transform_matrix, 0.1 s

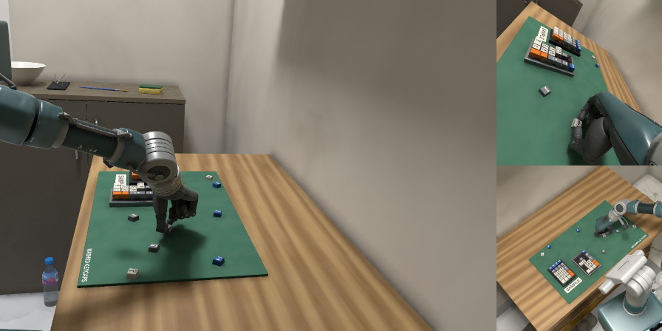R 548 -194 15, -1 1 -100, 32 95 0, 4, tips 18 33 106, 18 60 108, 7 43 71, -9 40 63, -21 39 57. Base. Camera 634 -1065 463, 8 95 -32, 99 -5 9
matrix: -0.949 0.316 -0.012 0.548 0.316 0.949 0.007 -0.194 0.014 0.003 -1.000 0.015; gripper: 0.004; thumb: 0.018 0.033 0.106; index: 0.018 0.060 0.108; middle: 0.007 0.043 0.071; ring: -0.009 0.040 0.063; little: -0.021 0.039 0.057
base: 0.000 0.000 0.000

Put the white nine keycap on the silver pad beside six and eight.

matrix: -0.925 0.381 -0.008 0.541 0.381 0.925 0.002 -0.183 0.008 -0.002 -1.000 0.029; gripper: 0.000; thumb: 0.018 0.036 0.105; index: 0.019 0.056 0.107; middle: 0.007 0.043 0.068; ring: -0.010 0.041 0.061; little: -0.020 0.039 0.055
